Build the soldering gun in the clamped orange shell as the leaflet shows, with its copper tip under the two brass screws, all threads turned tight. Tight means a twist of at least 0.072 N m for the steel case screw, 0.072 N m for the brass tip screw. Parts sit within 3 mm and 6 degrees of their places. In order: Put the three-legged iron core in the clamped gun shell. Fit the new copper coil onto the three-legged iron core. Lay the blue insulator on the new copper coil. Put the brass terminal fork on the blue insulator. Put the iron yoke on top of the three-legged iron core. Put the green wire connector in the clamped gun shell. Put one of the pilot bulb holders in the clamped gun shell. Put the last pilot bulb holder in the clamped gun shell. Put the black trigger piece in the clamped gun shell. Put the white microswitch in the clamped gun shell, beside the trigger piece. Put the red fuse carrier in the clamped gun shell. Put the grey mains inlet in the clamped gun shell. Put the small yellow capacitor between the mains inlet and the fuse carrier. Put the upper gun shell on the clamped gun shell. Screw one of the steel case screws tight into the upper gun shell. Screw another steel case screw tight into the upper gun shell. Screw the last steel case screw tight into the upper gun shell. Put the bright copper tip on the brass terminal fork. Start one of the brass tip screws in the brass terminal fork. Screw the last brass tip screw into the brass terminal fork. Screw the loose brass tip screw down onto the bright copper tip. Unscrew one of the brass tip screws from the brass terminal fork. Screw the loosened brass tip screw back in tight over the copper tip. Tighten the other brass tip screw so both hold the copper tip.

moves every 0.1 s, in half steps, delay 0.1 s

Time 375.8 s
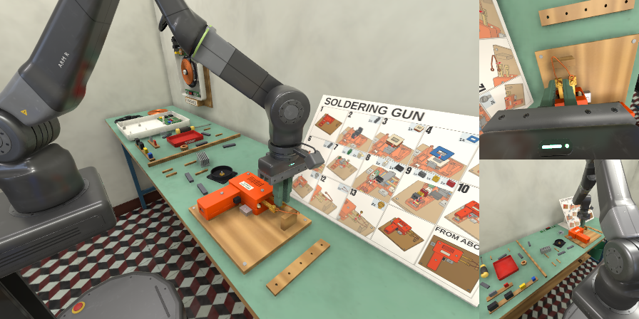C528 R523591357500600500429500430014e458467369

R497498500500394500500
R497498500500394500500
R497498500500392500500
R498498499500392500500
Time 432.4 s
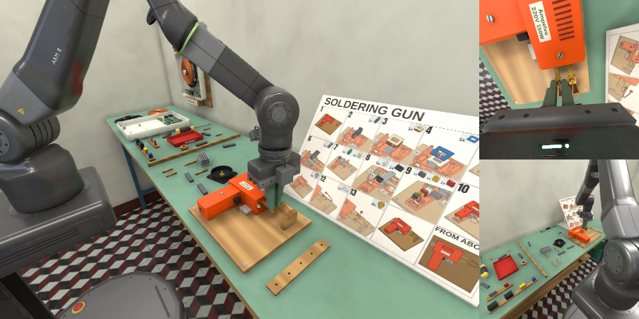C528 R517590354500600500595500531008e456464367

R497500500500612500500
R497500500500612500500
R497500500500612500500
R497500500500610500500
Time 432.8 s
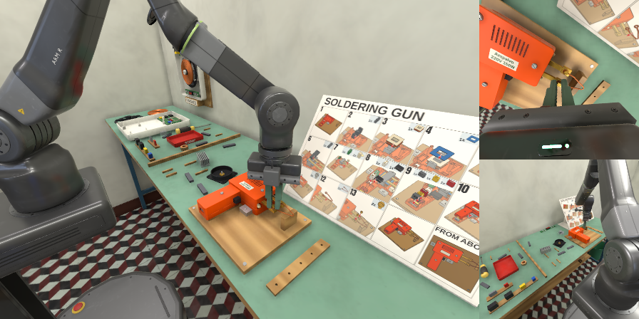C528 R517590354500600500588500452008e456464367

R498500499498610499500
R498500499498612499500
R497500500500612500500
R497500500501612498500
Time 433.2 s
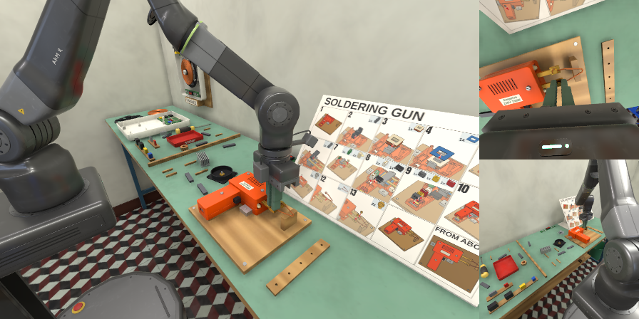C528 R517590354500600500525500403008e456464367

R497498500500612500500
R497498500500610500500
R499498502500610500500
R497498500500612500500
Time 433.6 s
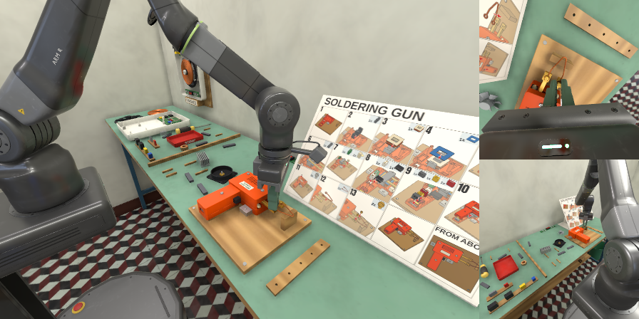C528 R517590354499600500447500415008e456464367

R497498500500612500500
R497498500500610497500
R497498500500610497500
R497500500500610500500
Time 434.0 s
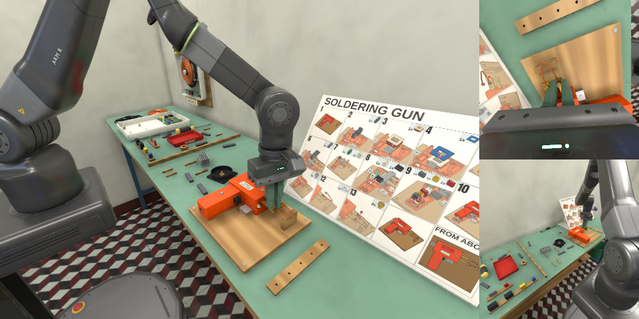C528 R517590354500600500402500481008e455464367

R498500499500612500500
R498498499500612500500
R498498499500610500500
R499498502500610500500
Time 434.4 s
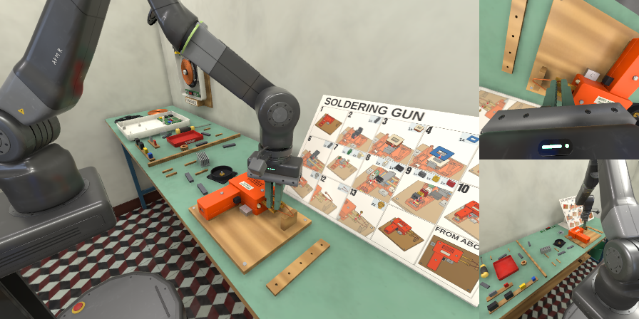C528 R517590353499600500419499558008e456464367

R499498502498612499500
R497498500498604499500
R497498500500566500500
hold
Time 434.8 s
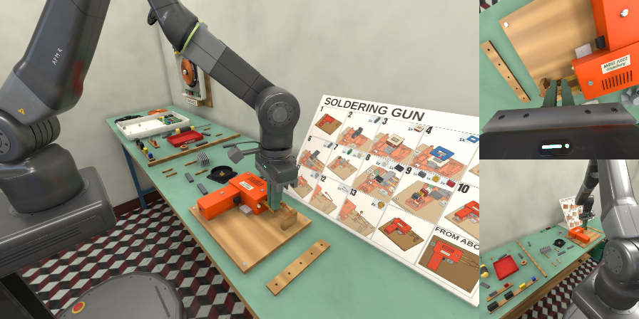C528 R517590353500600500474500597008e456464367

hold
hold
R497498500500500500510
R497498500500502500506
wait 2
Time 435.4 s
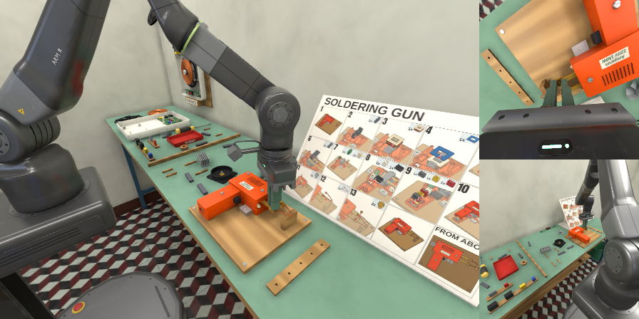C528 R517590354499600500476500597008e456464367

hold
hold
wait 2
R497498500501456498500
R497498500501412498500
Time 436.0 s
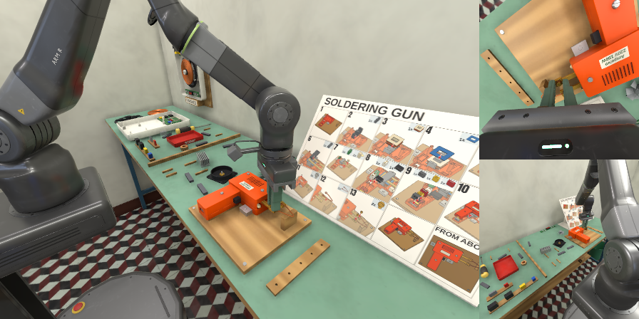C528 R517590354499600500473500596014e456464367

R497498500500394500500
R497498500498394499500
R497498500500394500500
R497498500500394500500
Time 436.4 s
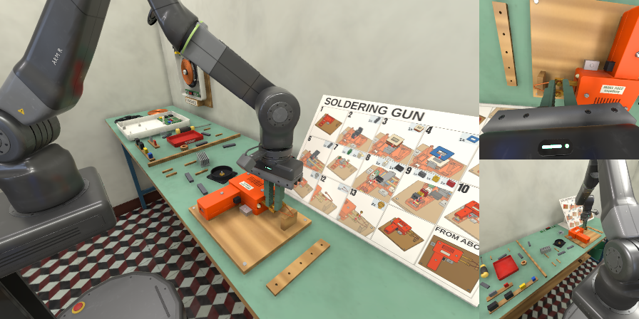C528 R517590354500600500414500551014e456464367

R498500499500394500500
R497498500500394500500
R497498500500394500500
R497498500500392500500
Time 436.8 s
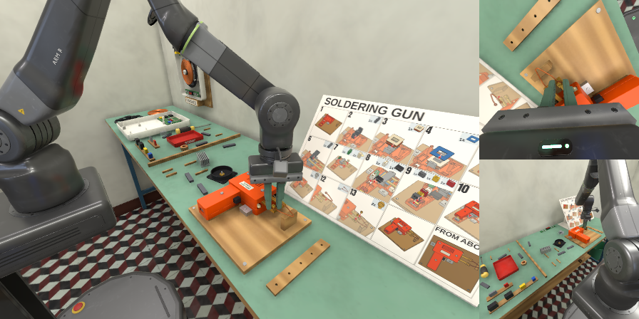C528 R517590354500600500403500476014e456464367

R497498500500392500500
R497498500500394500500
R498498499500394500500
R498498499500394500500
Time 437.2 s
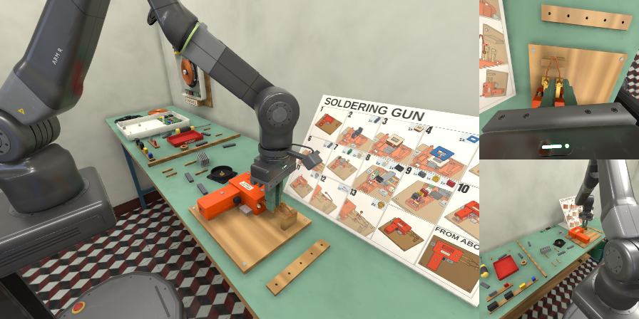C528 R517591354500600500449500414014e456464367

R497498500500394500500
R497498500500394500500
R499498502500394500500
R499498502500394500500
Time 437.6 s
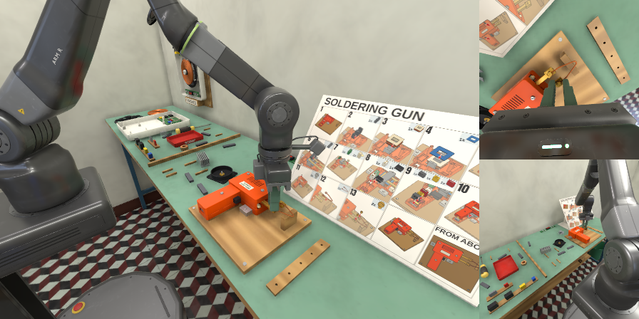C528 R517591353500600500524500403014e456464367

R497498500500392500500
R497498500500392500500
R498498499500394500500
R497498500500394500500
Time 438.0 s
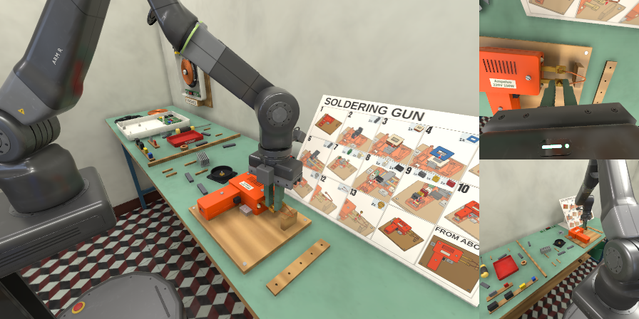C528 R517591354500600500586500449014e456464367

R497498500500394500500
R497498500500394500500
R497498500501394498500
R497498500501394498500
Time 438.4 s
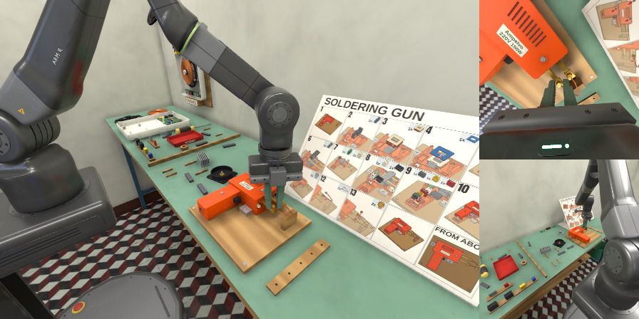C528 R517591354500600500597500524014e456464367

R497498500500394500500
R500498500500394500500
R499498502500392500500
R497498500500400500486
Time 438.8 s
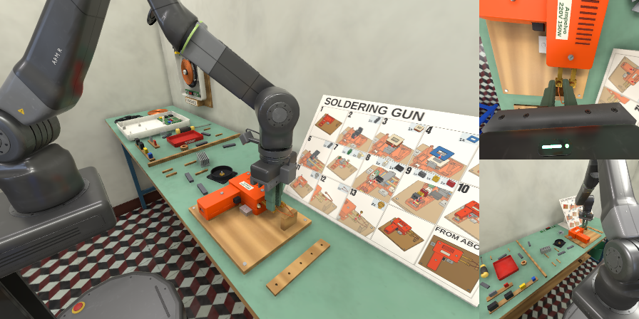C528 R518591354500600500552500585014e456464367

R497498500500438500500
R498498499500482500500
R498498499500516500500
R497498500500536500500
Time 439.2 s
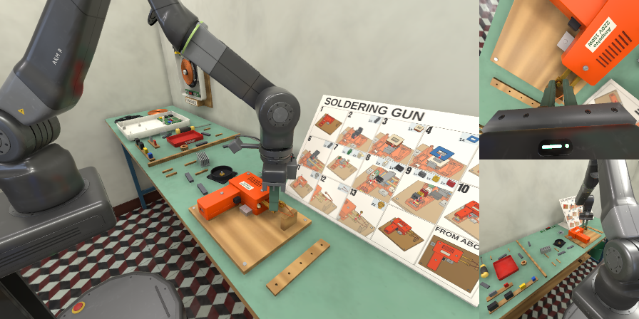C528 R518591353499600500520500598008e456464367

R497498500500566500500
R497498500498594499500
R497498500498608499500
R497498500500612500500
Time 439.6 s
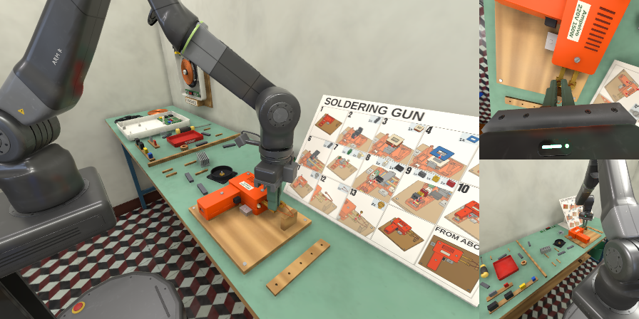C528 R517590353500600500568500574008e456464367

R497498500500612500500
R497498500500610500500
R497498500500610500500
R499498502500612500500
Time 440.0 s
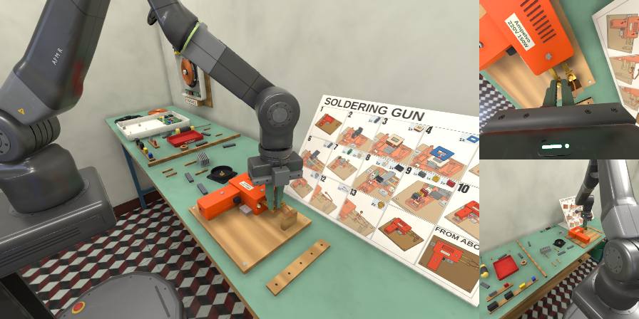C528 R517591353500600500600500501008e456464367

R500498500500612500500
R497498500500610500500
R497498500500610500500
R497498500500612500500
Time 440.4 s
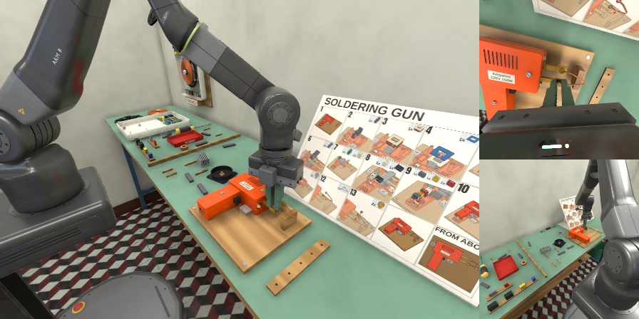C528 R517591354500600500569500428008e456464367

R497498500500612500500
R497498500500610500500
R497498500500610500500
R497498500500612500500
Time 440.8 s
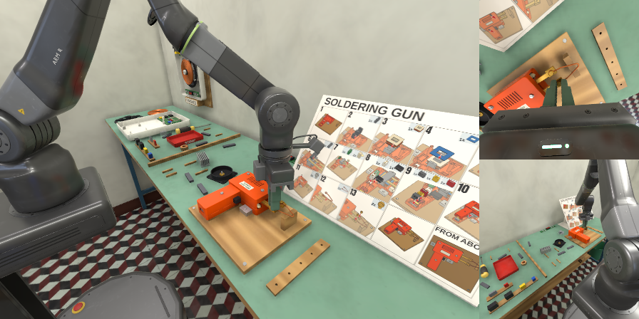C528 R517591354500600500495500400008e456464367

R498498499500612500500
R498498499500610500500
R497498500500610500500
R497496500500612500500
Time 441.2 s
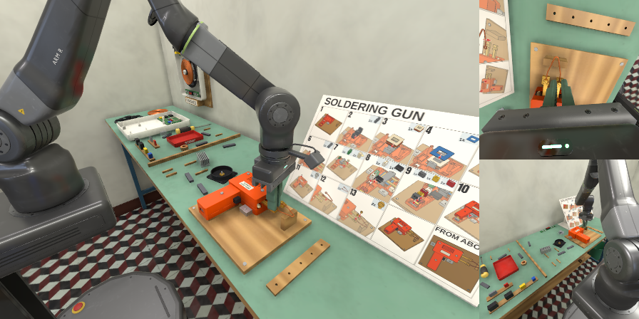C528 R518591354500600500424500435008e456464367

R497496500500612500500
R497498500500610500500
R497498500500610500500
R497498500500612500500
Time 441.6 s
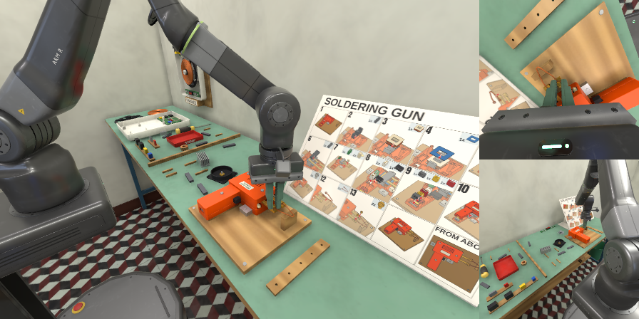C528 R517591354499600500401499511008e456464367

R497498500498612499500
R497498500498610499500
R497498500500610500500
R497498500500604500510
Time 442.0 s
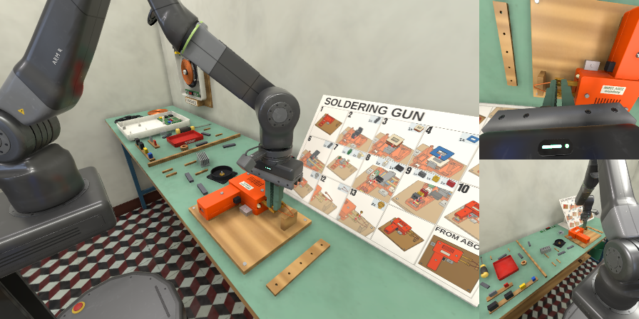C528 R517591354500600500440500580008e456464367

R497498500500566500506
R497498500500526500500
hold
hold
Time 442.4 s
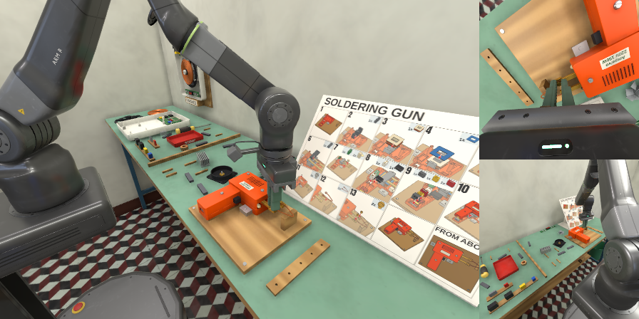C528 R517591354500600500476500597017e456464367

hold
hold
hold
R499498502500456500500
R499498502500412500500
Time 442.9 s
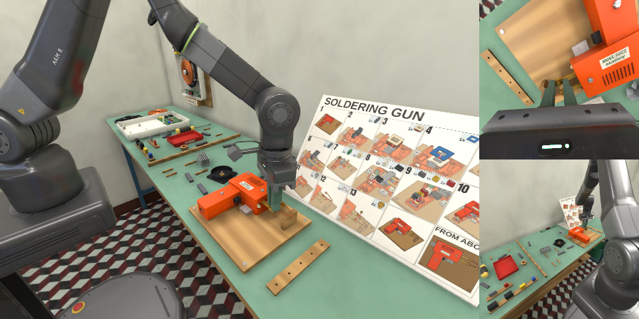C528 R517591354499600500465500594014e456464367

R497498500501394498500
R497498500501394498500
R498496499500394500500
R498498499500394500500
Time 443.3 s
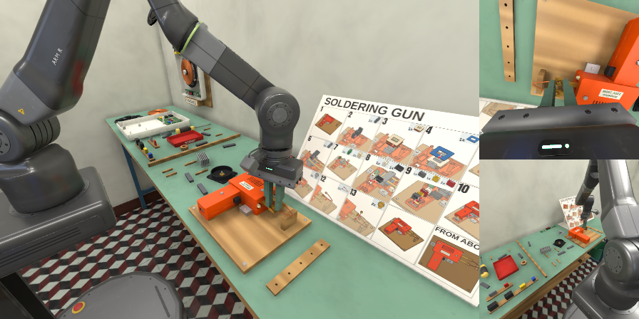C528 R518590354500600500409500542014e456464367

R497498500500394500500
R497498500500394500500
R497498500500394500500
R497498500500394500500
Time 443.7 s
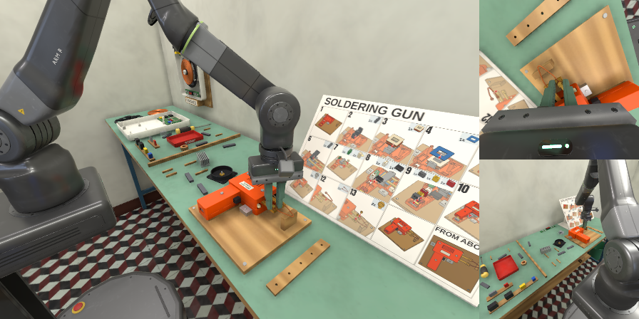C528 R518591354500600500406500466014e456464367

R497498500500394500500
R497498500500394500500
R497498500500394500500
R497498500500392500500
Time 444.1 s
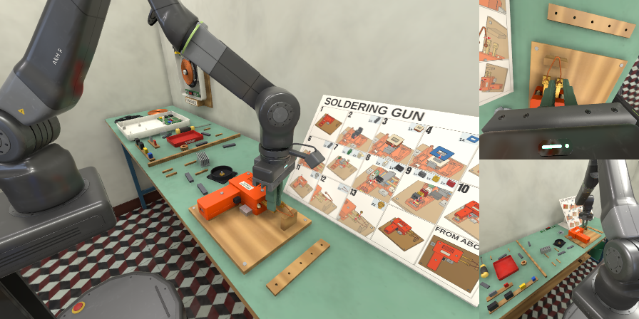C528 R517591354500600500457500410014e456464367

R497498500500392500500
R498498499500394500500
R498498499500394500500
R497498500500394500500
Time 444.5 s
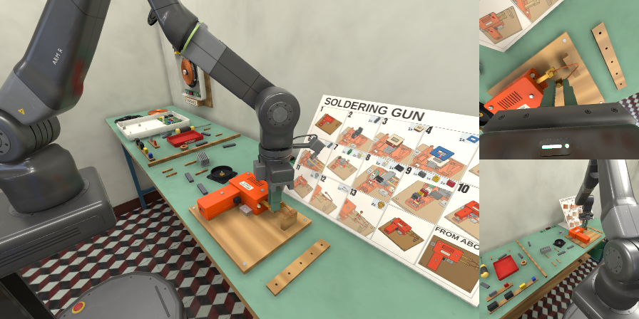C528 R518591353500600500534500406014e456464367

R497498500500394500500
R497498500501394498500
R497498500501394498500
R497498500500394500500
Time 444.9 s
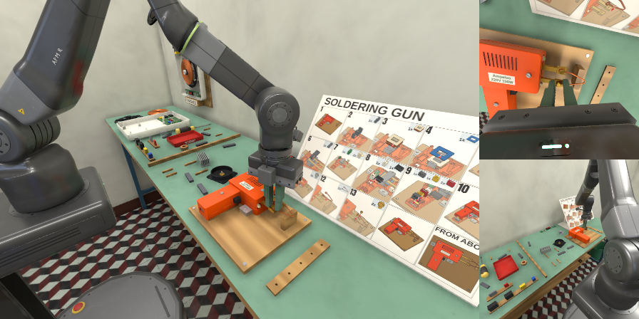C528 R517591353500600500590500457014e456464367

R499498502500394500500
R499498502500394500500
R497498500500392500500
R497498500500392500500
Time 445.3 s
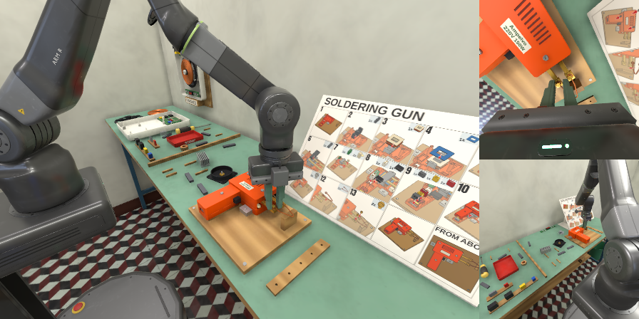C528 R518591354500600500594500533014e456464367

R498498499500394500500
R498498499501394498500
R497498500501394498500
R497498500500402500486
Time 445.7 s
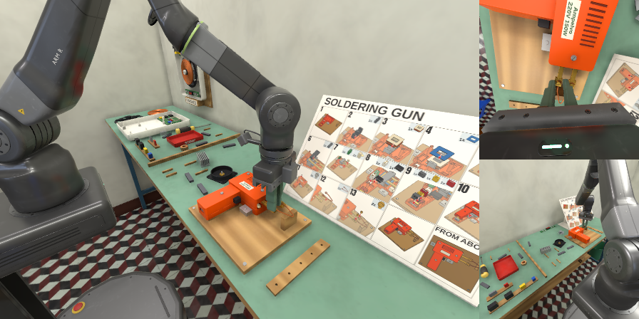C528 R518591353500600501544500590014e456464367

R497498500498438499500
R499498502500482500500
R499496502500514500500
R498498499500536500500
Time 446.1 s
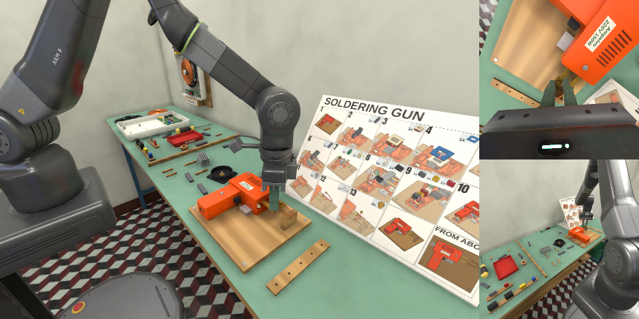C528 R518590354500600500523500597014e456464367

R498498499500568500500
R497498500500596500500
R497498500498608499500
R497498500498610499500
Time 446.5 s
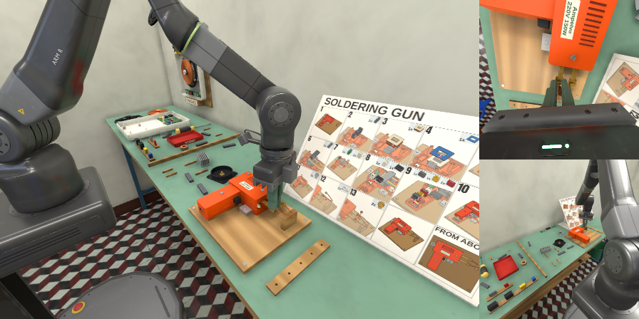C528 R518590353500600500575500566008e456464367

R497498500500610500500
R497498500501610498500
R497498500500612500500
R497498500500612500500
